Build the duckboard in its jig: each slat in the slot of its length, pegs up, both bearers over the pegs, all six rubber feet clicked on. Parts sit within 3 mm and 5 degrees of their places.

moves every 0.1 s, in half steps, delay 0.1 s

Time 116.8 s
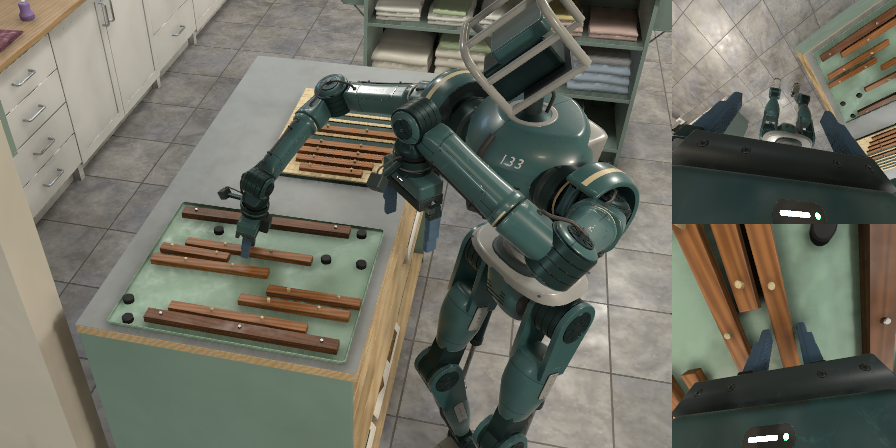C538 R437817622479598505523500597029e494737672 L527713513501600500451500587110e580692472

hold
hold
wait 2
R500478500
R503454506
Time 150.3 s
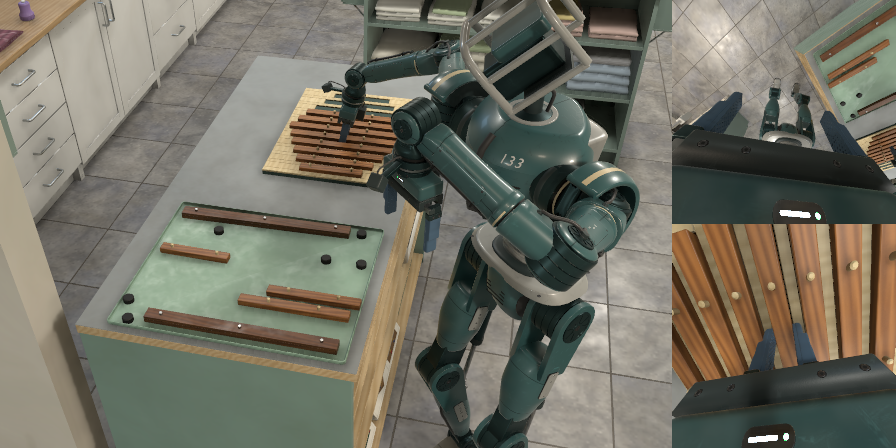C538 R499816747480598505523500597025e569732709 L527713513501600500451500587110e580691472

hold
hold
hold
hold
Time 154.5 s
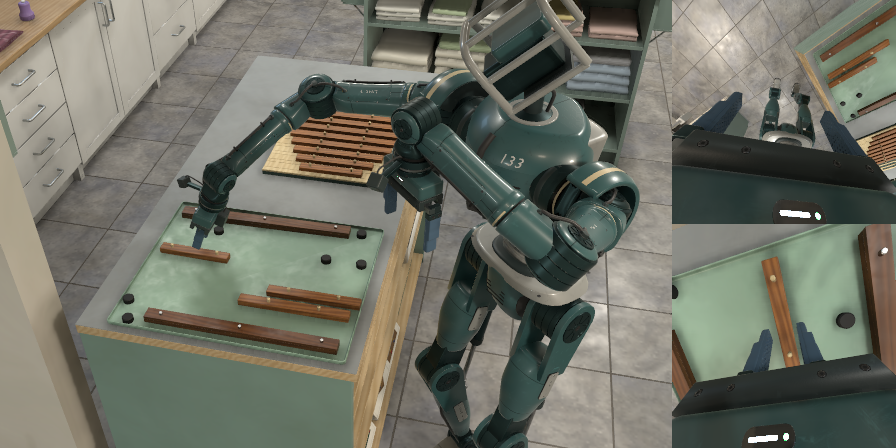C538 R409807621465593508525501597035e485728655 L527713513501600500451500587110e580691472

R507524495502500500500
R506532497
R502532500
R500526500
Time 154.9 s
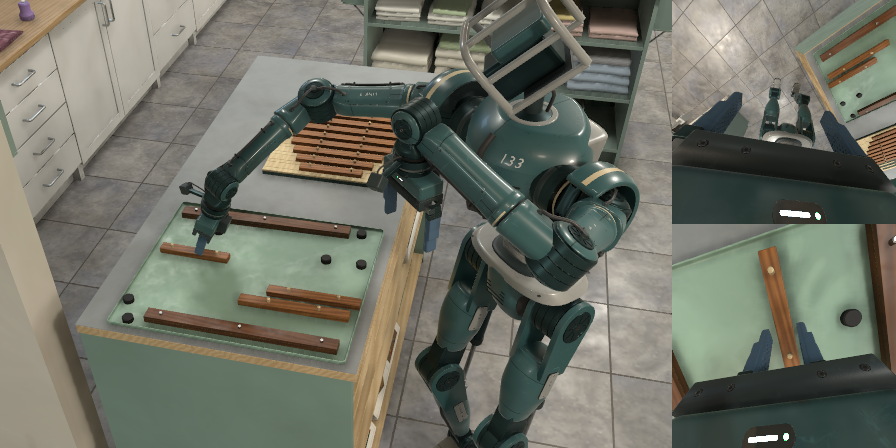C538 R409813620465593509525500597035e485730653 L527713513501600500451500587110e580691472

R500520500
R500512500
R500506500e499496496
hold
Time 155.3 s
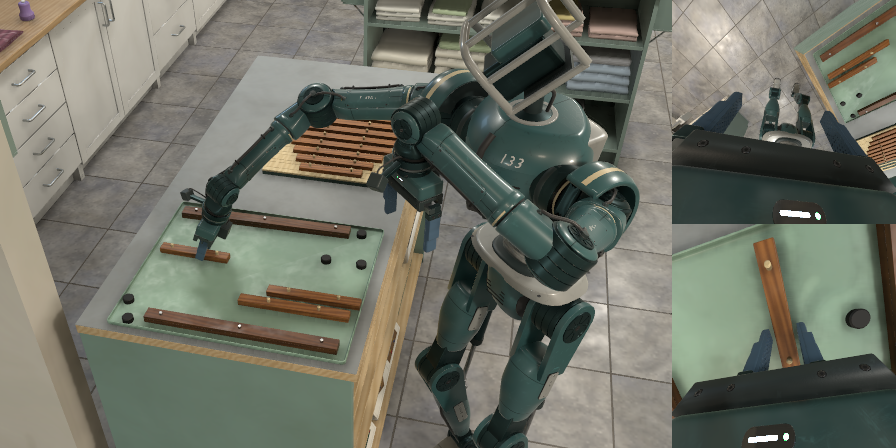C538 R409816620465593509525500597035e484732652 L527713513501600500451500587110e581691472

hold
hold
R500500500500500500465
hold
hold
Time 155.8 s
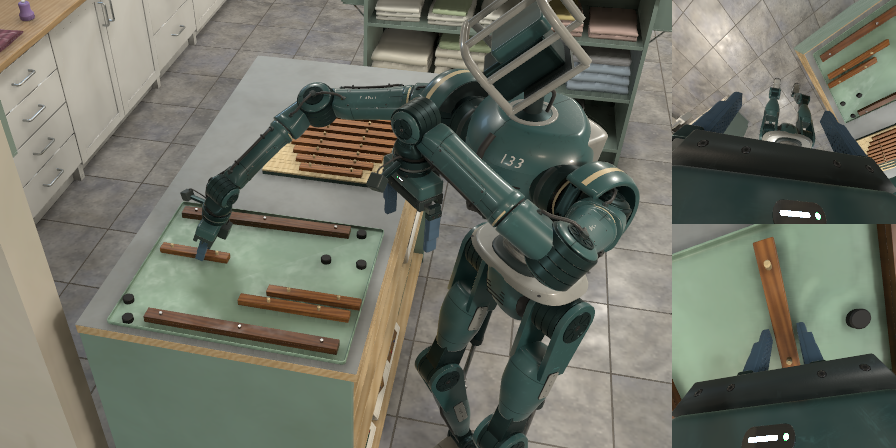C538 R409816620465593509525500597028e484731652 L527713513501600500451500587110e580691472

hold
hold
hold
R500486500
R500470500
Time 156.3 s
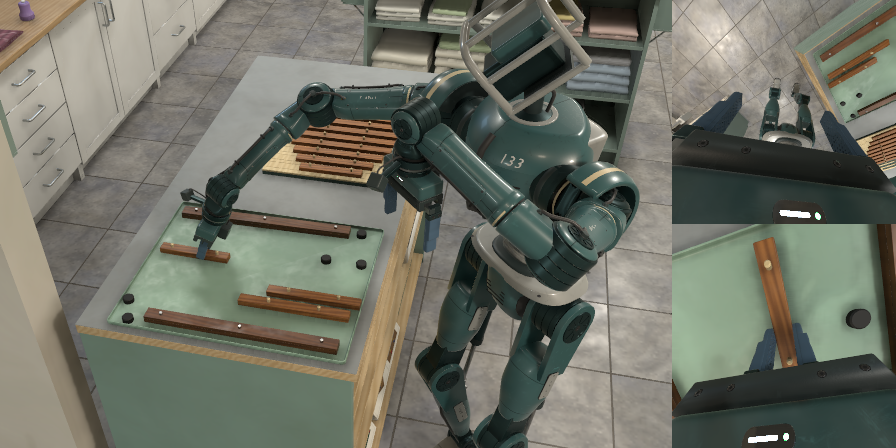C538 R409815620465593509525500597025e484731652 L527713513501600500451500587110e580691472

R500452500
R500444500
R498446500
R498456500
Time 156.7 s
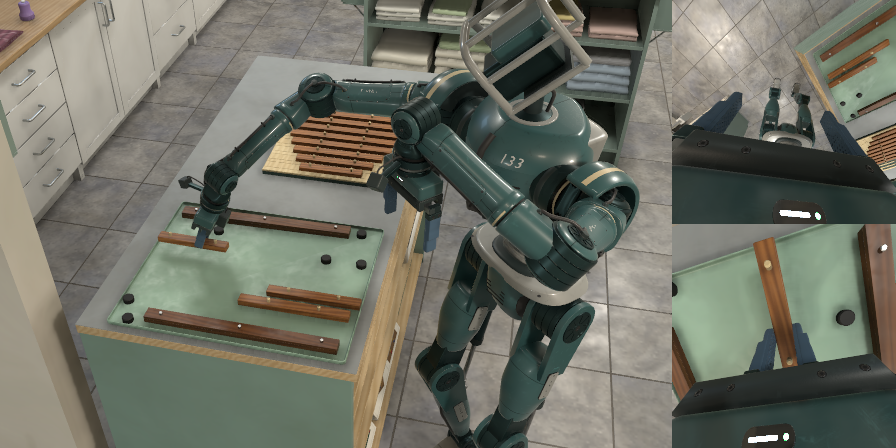C538 R409804620465593509525500597025e485726656 L527713513501600500451500587110e580691472

R500474500
R500490500
hold
hold
B498498500
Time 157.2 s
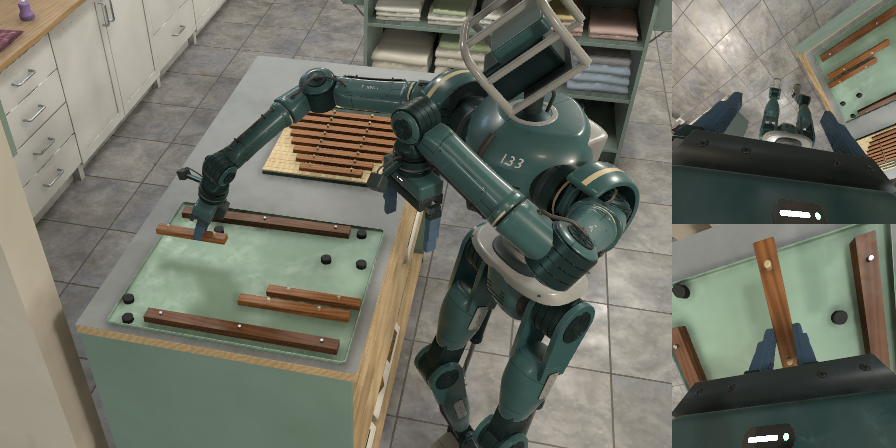C538 R409801620465593509525500597025e485725657 L527713513501600500451500587110e580691472

B494493500
B488486499
B482479499
B476474498
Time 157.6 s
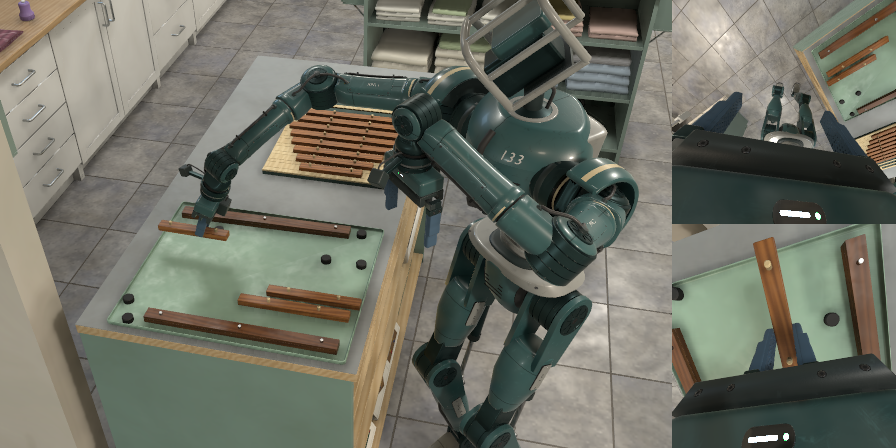C538 R411801627465593509526500597025e487725664 L528714520501600500451500587110e582691479

B473470498
B471468499
B472467499
B473469498
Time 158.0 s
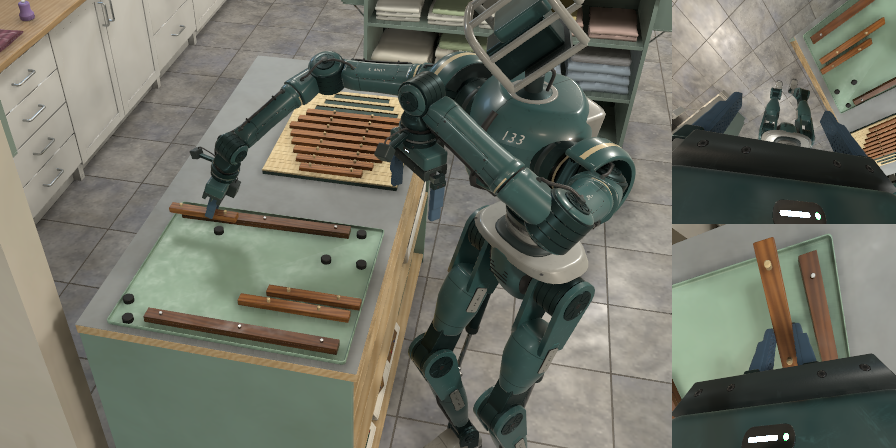C538 R415801646465593509526500597025e491725683 L532713539501600500451500587110e585691497

B476473498
B480478499
B486484500
B492491500
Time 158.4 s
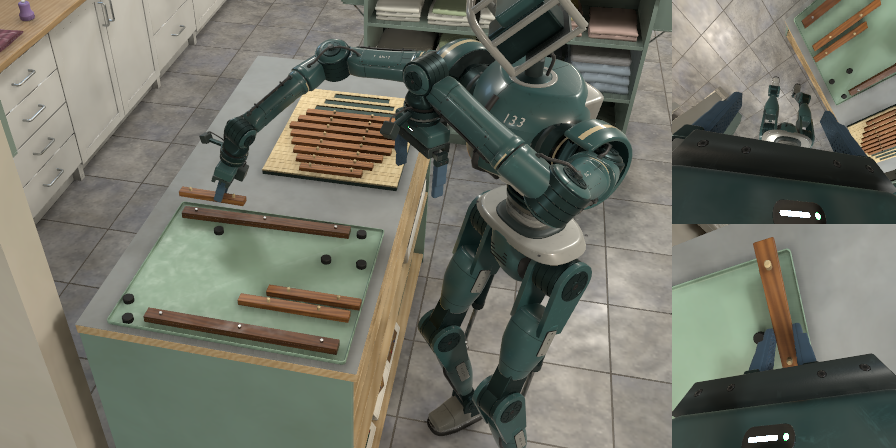C538 R418801660465593509526501596025e494725696 L534713553500600500452500587110e587691510

hold
hold
hold
hold
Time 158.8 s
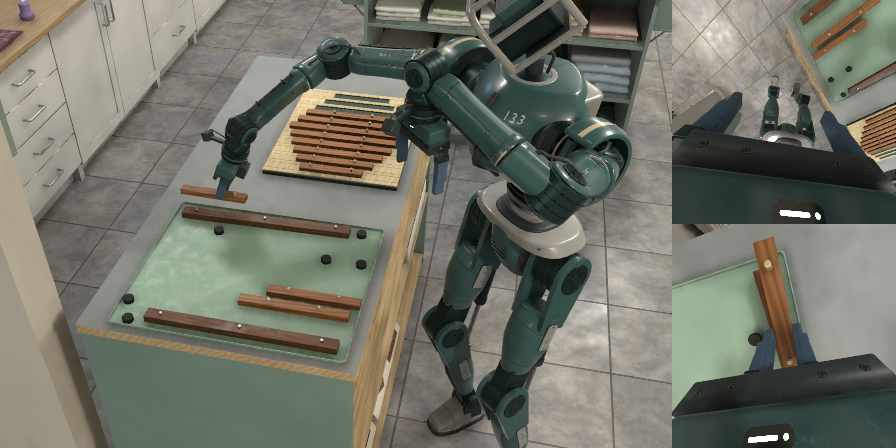C538 R418801661466593509526500596025e494725697 L534713553501600500451500587110e587691511

hold
hold
hold
R514500520
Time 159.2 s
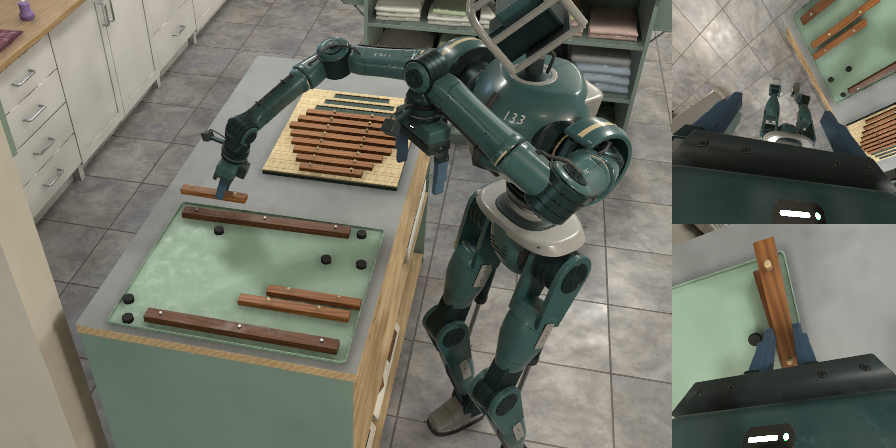C538 R418801661465593509526500596025e494725697 L534713553501600500452500587110e587691511

R531500545
R548500566
R557500580
R563502589
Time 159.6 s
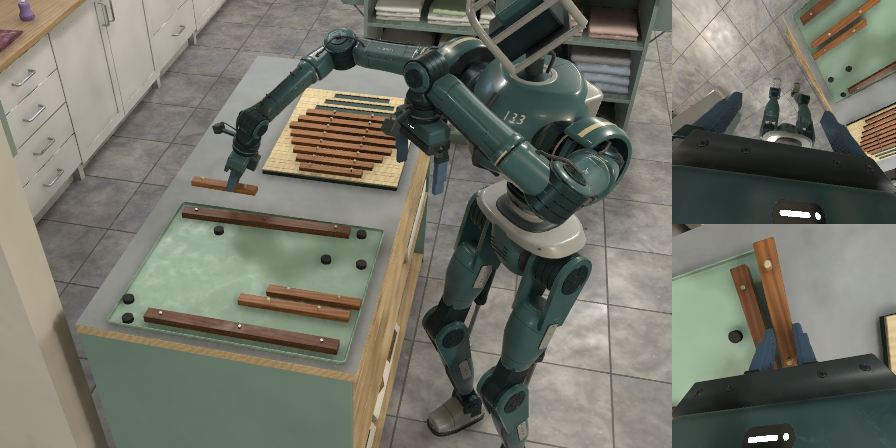C538 R427801674465593509526501596025e501723712 L534713553501600500452500587110e587691511

R563502591
R563502589
R565500589
R565502589
